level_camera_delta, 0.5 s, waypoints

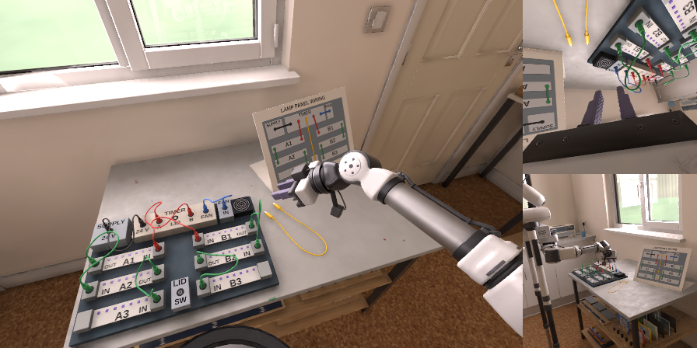R 49 466 422, -66 67 34, -46 0 -89, 26. Base. Camera 657, 0 69 72, 100 0 0

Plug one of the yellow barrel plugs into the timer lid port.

R493650541509534511500
